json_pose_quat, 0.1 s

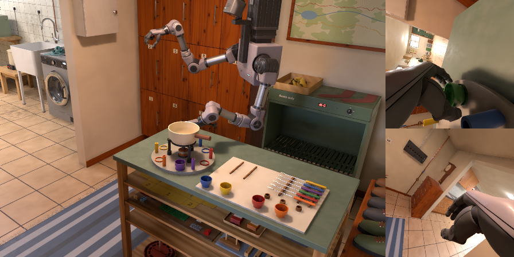R 644 -405 500, 46 -2 -89, 89 9 45, 30, tips 15 25 125, 22 69 125, 5 70 125, -11 40 66, -27 38 59. L 524 234 55, 49 23 -84, -43 90 0, 62, tips 14 -8 125, 24 -85 125, 5 -85 126, -12 -42 57, -28 -40 51. Base. Camera 980 1982 931, -25 -88 -41, -97 26 3
{"right": {"position": [0.644, -0.405, 0.500], "rotation": [0.180, 0.658, 0.715, 0.151], "gripper": 0.030, "thumb": [0.015, 0.025, 0.125], "index": [0.022, 0.069, 0.125], "middle": [0.005, 0.070, 0.125], "ring": [-0.011, 0.040, 0.066], "little": [-0.027, 0.038, 0.059]}, "left": {"position": [0.524, 0.234, 0.055], "rotation": [0.278, -0.211, 0.935, 0.061], "gripper": 0.062, "thumb": [0.014, -0.008, 0.125], "index": [0.024, -0.085, 0.125], "middle": [0.005, -0.085, 0.126], "ring": [-0.012, -0.042, 0.057], "little": [-0.028, -0.040, 0.051]}, "base": [0.000, 0.000, 0.000]}

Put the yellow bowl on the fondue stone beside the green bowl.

{"right": {"ring": [-0.012, 0.041, 0.066]}, "left": {"gripper": 0.064, "thumb": [0.015, -0.007, 0.124], "index": [0.024, -0.086, 0.125], "middle": [0.005, -0.086, 0.126], "ring": [-0.012, -0.040, 0.064], "little": [-0.027, -0.038, 0.057]}}
